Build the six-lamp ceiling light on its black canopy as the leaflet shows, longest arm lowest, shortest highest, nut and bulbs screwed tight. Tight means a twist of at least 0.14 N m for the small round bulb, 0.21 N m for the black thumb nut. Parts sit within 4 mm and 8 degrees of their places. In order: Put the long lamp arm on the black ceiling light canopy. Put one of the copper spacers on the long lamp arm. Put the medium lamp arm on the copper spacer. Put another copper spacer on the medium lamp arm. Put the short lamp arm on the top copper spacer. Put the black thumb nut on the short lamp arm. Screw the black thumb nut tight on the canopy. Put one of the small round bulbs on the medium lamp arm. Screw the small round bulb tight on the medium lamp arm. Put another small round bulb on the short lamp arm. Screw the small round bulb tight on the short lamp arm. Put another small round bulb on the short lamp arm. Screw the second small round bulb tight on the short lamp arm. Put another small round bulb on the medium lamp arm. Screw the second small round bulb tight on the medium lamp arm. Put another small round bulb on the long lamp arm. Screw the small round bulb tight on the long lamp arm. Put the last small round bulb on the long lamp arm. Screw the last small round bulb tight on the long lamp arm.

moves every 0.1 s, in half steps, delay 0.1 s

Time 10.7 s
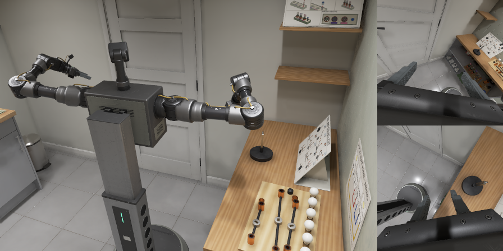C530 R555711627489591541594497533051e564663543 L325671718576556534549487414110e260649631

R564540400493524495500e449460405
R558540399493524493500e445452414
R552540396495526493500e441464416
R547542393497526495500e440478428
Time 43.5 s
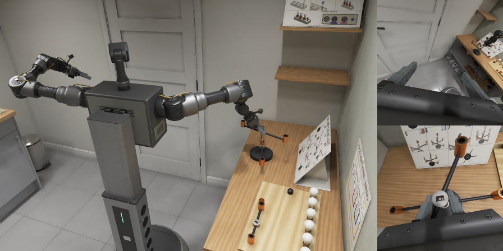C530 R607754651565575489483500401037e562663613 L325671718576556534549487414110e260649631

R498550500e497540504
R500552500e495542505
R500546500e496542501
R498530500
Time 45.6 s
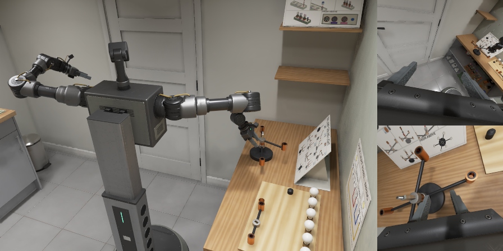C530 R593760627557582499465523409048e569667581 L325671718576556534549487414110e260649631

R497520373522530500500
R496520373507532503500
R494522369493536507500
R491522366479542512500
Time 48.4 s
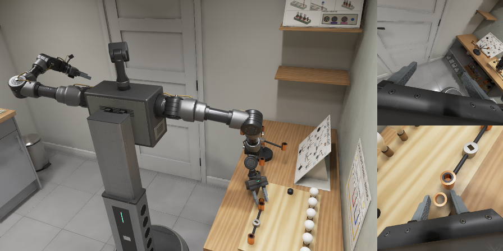C530 R583794540522579443407500464048e567681559 L325671718576556534549487414110e260649631

hold
R500500500500500500473
hold
hold
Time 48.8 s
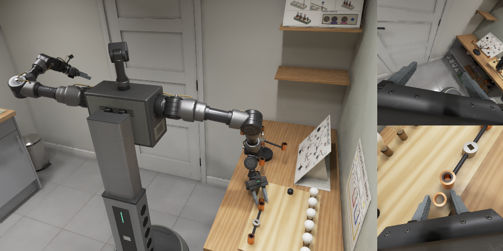C530 R583794539522579443407500464048e567681559 L325671718576556534549487414110e260649631

hold
hold
hold
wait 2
R500486500
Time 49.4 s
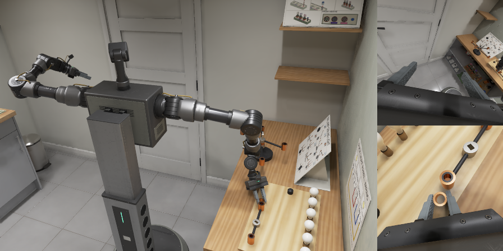C530 R583794539522579443407500464029e567681559 L325671718576556534549487414110e260649631

R502470502500498500500
R509450518500490500500
R517436542500480500500
R525438572500466500500
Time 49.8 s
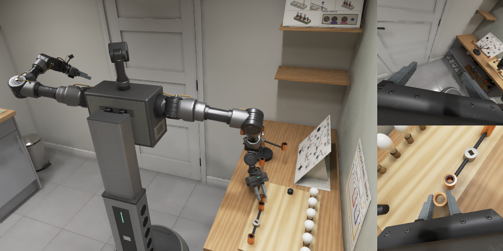C530 R584787542525579444408500460029e566677555 L325671718576556534549487414110e260649631

R532448598500452500500
R537454615498446500500
R535456618498444500500
R528456621500444498500
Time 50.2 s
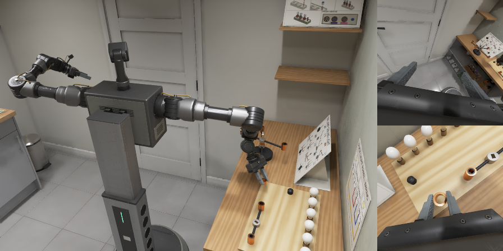C530 R591775563541579455427500432029e567674555 L325671718576556534549487414110e260649631

R522454620500444498500
R516454619500446500500
R512454620500446500500
R507454623500444498500e506488522
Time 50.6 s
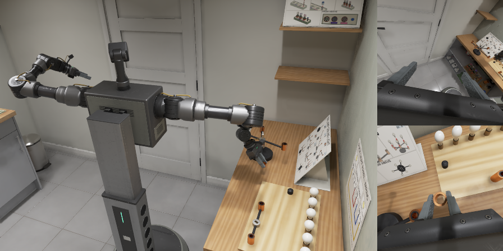C530 R595766588556579475460500408029e568673559 L325671718576556534549487414110e260649631

R504454621500444498500e505486517
R502452620502444500500e502484509
R502454618502444500500
R504454619502444500500
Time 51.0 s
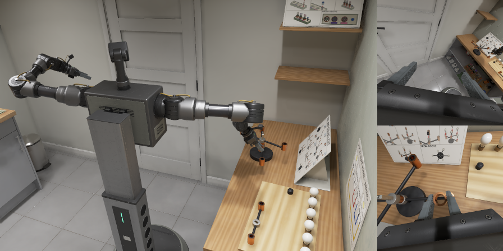C530 R595756614561579500500500400029e568670563 L325671718576556534549487414110e260649631

R506454619502444500500
R508452618502446500500
R509458612502448500500
R511482581502464500500
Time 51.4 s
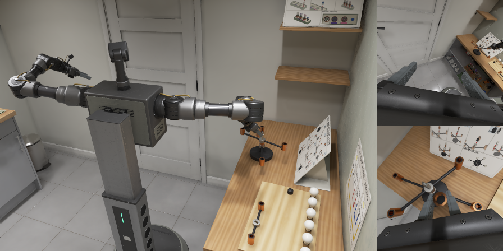C530 R597746639556579524540500408029e569668565 L325671718576556534549487414110e260649631

R512506545502482500500
R511514518500492500500
R507510505
hold
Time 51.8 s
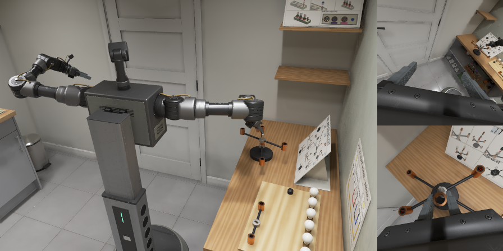C530 R599746649552579531552500414029e569669568 L325671718576556534549487414110e260649631

hold
hold
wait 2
R508500501
R515502507
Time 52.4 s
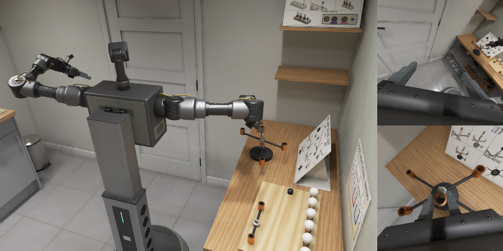C530 R599747648552579531552500414029e569669568 L325671718576556534549487414110e260649631

R526502515502500498500
R533504518
R529514518
R520524512
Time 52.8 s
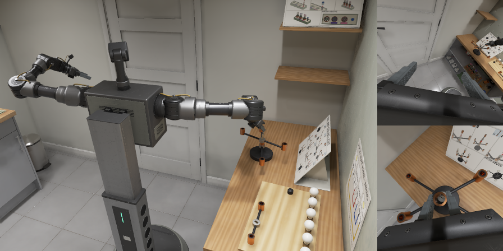C530 R604747651553579532551500414029e569670570 L325671718576556534549487414110e260649631

R511530504
R504532501
R500530500
R498532500e500504512
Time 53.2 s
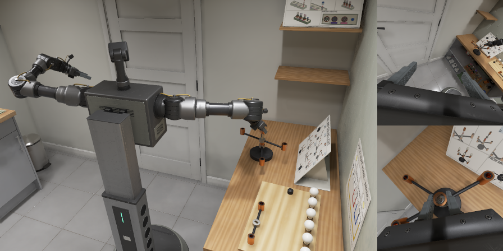C530 R607753653553579532552500414029e569672573 L325671718576556534549487414110e260649631

R498538500
R500542500
R500532500
R500514500500500500519
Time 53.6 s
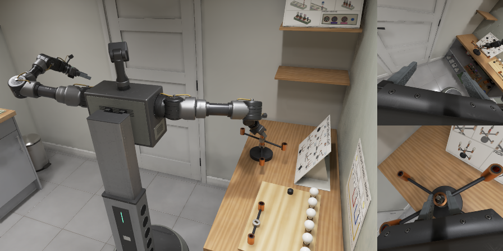C530 R607762653553579532551500414029e569674576 L325671718576556534549487414110e260649631

hold
hold
R500500500
hold
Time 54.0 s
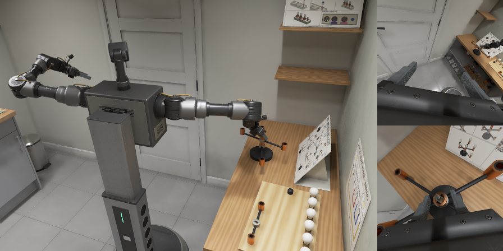C530 R607763653553579532551500414048e569675576 L325671718576556534549487414110e260649631

hold
hold
hold
R493488497
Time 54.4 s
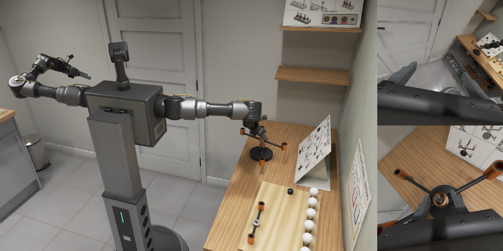C530 R607764653553579532551500414048e569675576 L325671718576556534549487414110e260649631

R483476491
R471456482
R459444470500502502503
R460452444501514506500
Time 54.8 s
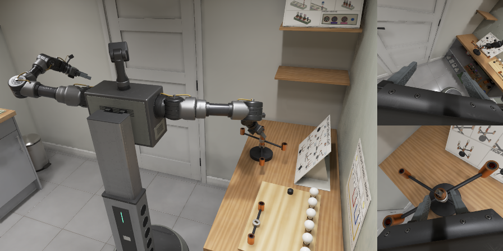C530 R602757650553579532551500414048e569673573 L325671718576556534549487414110e260649631

R465472416502526513500
R475498394503538517500
R486516381505544517500
R491524374508548512500
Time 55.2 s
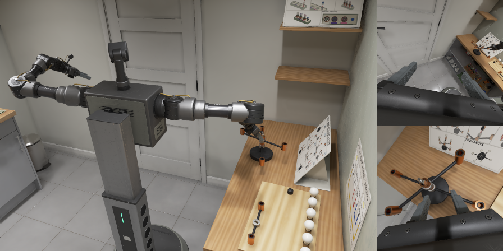C530 R596753632551583523532506406051e568669561 L325671718576556534549487414110e260649631

R494524373511550506500
R497522375512550500500
R501520378513548496500
R503520376513546496500e471488425
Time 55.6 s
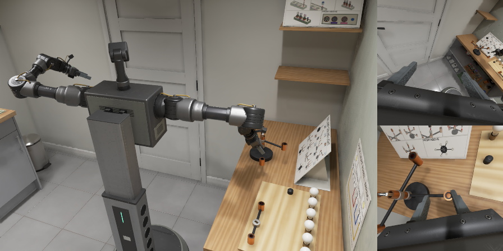C530 R595757605555583511497516401051e565667545 L325671718576556534549487414110e260649631

R503520378513546498500
R498520380512546500500
R493520377508546501500
R485520377506544503500
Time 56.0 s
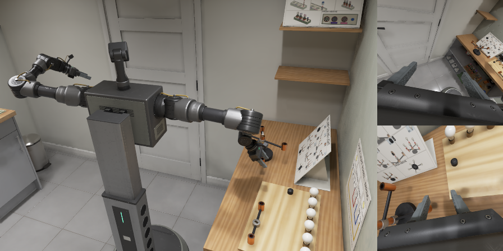C530 R595762579558582499464525410051e558664531 L325671718576556534549487414110e260649631

R477520376503546505500e470490454
R468520378498548510500
R460522376493550515500
R453522381488552520500
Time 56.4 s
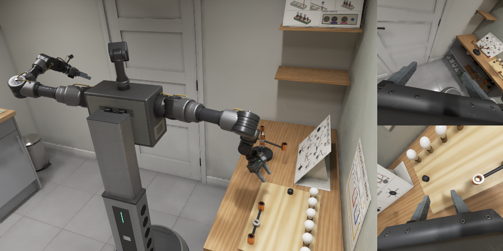C530 R590766553550584481435523428051e553661522 L325671718576556534549487414110e260649631

R445520380482556521500e506502509
R441518381476558520500e514510521
R438518385473556515500e520510532
R436516388472554507500e525512537
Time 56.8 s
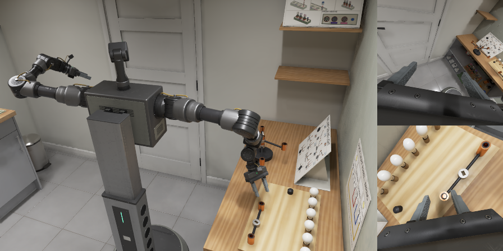C530 R578770527525585454409505459051e553661523 L325671718576556534549487414110e260649631

R440516399473548501500e524512543
R460526431482530499500e530516548
R484534466492512499500e526518548
R496526489e518514536
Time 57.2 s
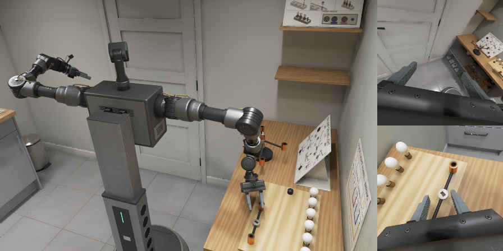C530 R568775509510577437401500485051e558663531 L325671718576556534549487414110e260649631

R498514498
hold
R500502502500500500500
hold
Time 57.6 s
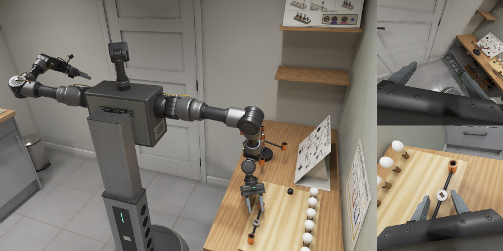C530 R568778508509577437401500486051e561665535 L325671718576556534549487414110e260649631

hold
hold
hold
R501508494
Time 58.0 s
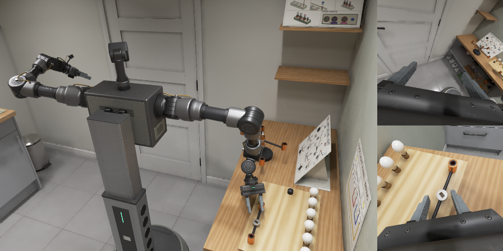C530 R568778509509577437401500486051e561665536 L325671718576556534549487414110e260649631

R503518486
R502536478
R503550474
R503560482500498502500
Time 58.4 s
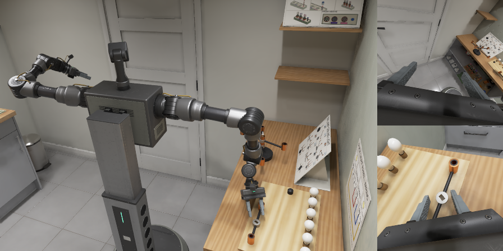C530 R568784505509577437401500486051e562668539 L325671718576556534549487414110e260649631

R502558490e509550540
R498540498e503536525
R498520498e500520510
R498506500
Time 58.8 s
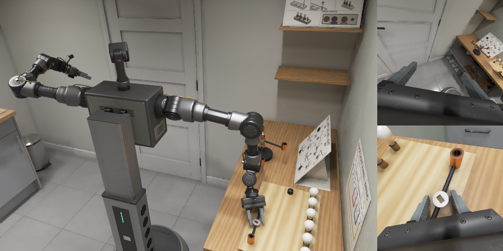C530 R569794503509576436401499485051e564678547 L325671718576556534549487414110e260649631

hold
hold
R502500500500500500477
hold
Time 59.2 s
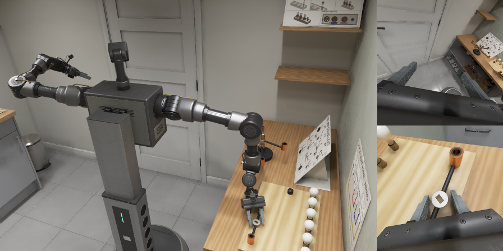C530 R568794503509577436401499485051e564678547 L325671718576556534549487414110e260649631

hold
hold
hold
hold
R500486500
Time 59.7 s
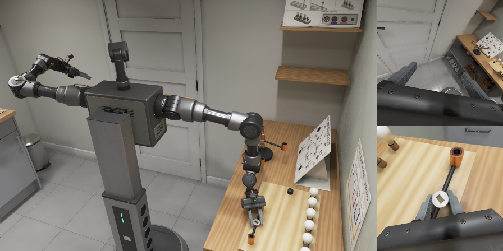C530 R569794503509577436401499485037e564679547 L325671718576556534549487414110e260649631

R502470502
R513450515500494498500
R526438535500486500500
R547442564500476500500
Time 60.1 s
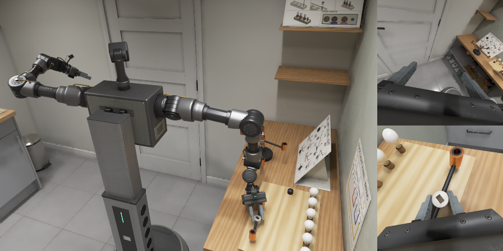C530 R571787506511577437402500482037e564673544 L325671718576556534549487414110e260649631

R563456585500466500500
R571466597498462500500
R572466603498462500500
R568466604500462498500
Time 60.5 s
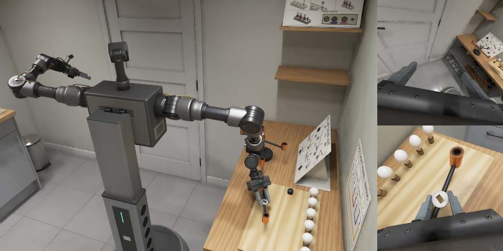C530 R584777524526577441409499459037e563667541 L325671718576556534549487414110e260649631

R562466605500462498500
R555466608500464498500
R550466611500464500500
R545466616500464500500
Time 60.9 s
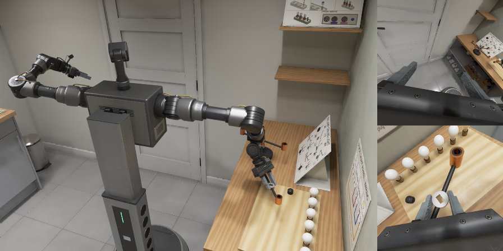C530 R596770547541577451423500436037e564668544 L325671718576556534549487414110e260649631

R539468617500466498500
R532468620500464498500
R526466621500464500500
R520464622500464500500
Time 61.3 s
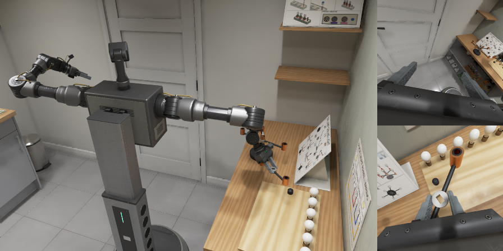C530 R604763572553577463443500418037e566671550 L325671718576556534549487414110e260649631

R514466621500464498500
R507466623500462498500e509506549
R501464624500460500500
R497460626500460500500
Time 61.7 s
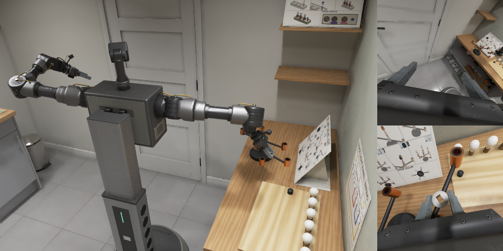C530 R607756598561576479468499405037e568673559 L325671718576556534549487414110e260649631

R491462621500460500500
R488460620500458498500
R485460621502456498500
R485464613502452500500
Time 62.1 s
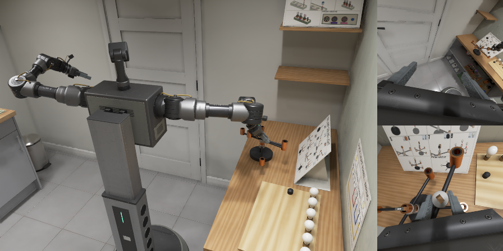C530 R605748624565576498498499400037e569673569 L325671718576556534549487414110e260649631

R486470595500450500500
R488486563500442500500
R492500531502434500500
R496506509502432500500
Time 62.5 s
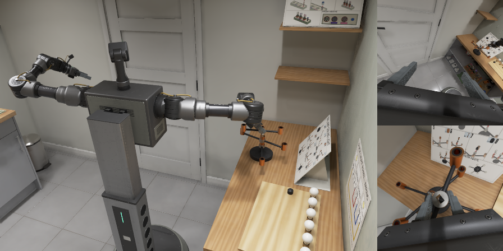C530 R602744642560577522537498407037e569673569 L325671719576556534549487414110e260649631

R497506506502434500500
R499506508502446500500
R500506512502460498500
R502506511502478500500
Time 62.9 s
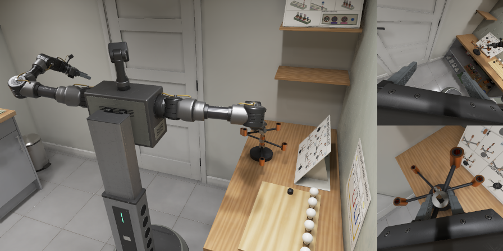C530 R601745644545577546572499431037e567669554 L325670718576556534549487414110e260649631

R503504505500492500500
R500502500500498500500
hold
hold
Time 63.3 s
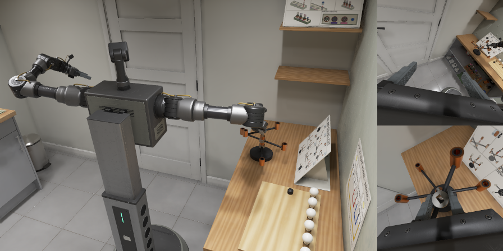C530 R602746645542576549577499436037e567669553 L325671718576556534549487414110e260649631

hold
hold
R503500505
R508500514
R516500525
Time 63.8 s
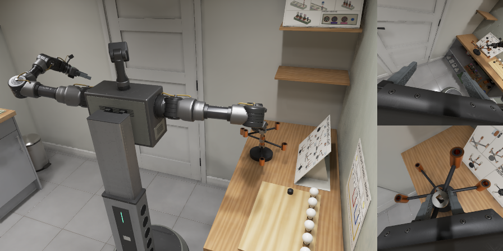C530 R602747646542576549577499436037e567669553 L325671718576556534549487414110e260649631

R520504534
R518514532
R514524525500500500500
R506530511
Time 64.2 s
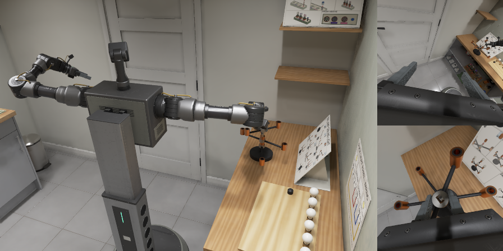C530 R606748652541576549577499436037e568672559 L325671718576556534549487414110e260649631

R502530502500500500500
R500528498
R498526498e501502506
R498520498
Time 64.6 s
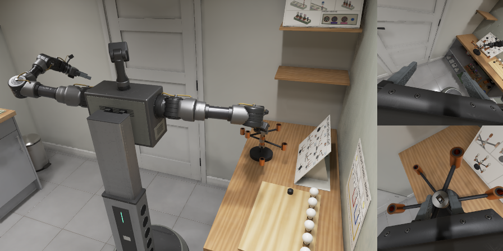C530 R607755654541577549577500436037e568675563 L325671718576556534549487414110e260649631

R500512500500500500514
R500506498
R500500498
hold
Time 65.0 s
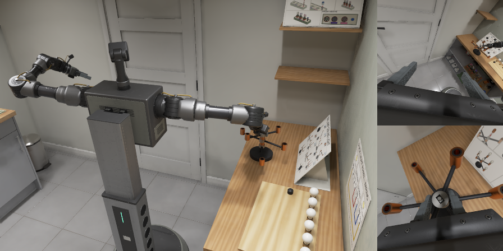C530 R607758653541576549577500436048e568675564 L325671718576556534549487414110e260649631

hold
hold
R495490493
R487476485
